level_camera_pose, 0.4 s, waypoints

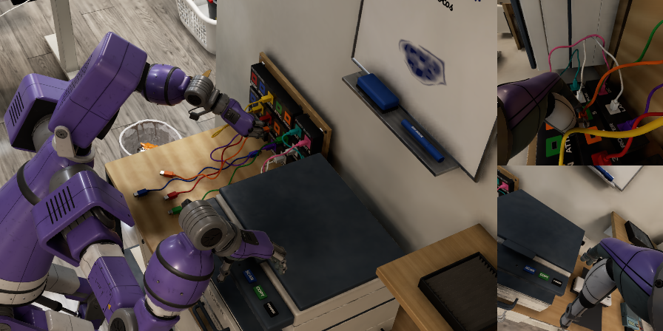R 54 1216 917, 0 100 0, 92 0 38, 96, tips 15 -12 123, 21 106 124, 4 106 125, -13 107 122. L 102 1490 1627, 72 58 38, -47 1 88, 3, tips 16 -34 124, 16 -59 126, 7 -45 63, -10 -44 55. Base. Camera 1675, 3 71 70, 100 -4 0
R513804479500600500592500538096t500500500i500500500m500500500r500500500 L526872657572558538453501588003t500500500i500500500m500500500r500500500 B500500500

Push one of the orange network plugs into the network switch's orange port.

R514804479500600500592500538096 L527877661572558538454500589000t503469486i505531485
